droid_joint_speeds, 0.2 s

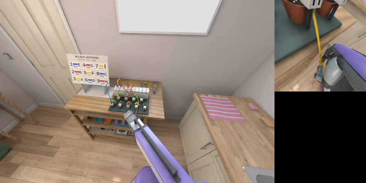R joints -48 75 57 -24 -72 117, 474 371 840, 2 34 -94, 52 -80 -28, 0, tips 18 35 103, 20 58 103, 6 35 84, -8 31 76, -18 31 68. Torso joints 700. Base. Head 18 43. Camera 34 199 1686, 70 23 -68, 31 -95 0

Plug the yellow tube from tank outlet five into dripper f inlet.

[-0.05, 0.08, -0.048, 0.01, -0.09, 0.01, 0.99, 0.001, 0.013, -0.004, 0.001, -0.010, -0.005, -0.002, -0.006, -0.012, 0.001, -0.004, -0.011, 0.003, 0.002, -0.012, 0.000, 0.000, 0.000, 0.00, 0.00, 0.00]
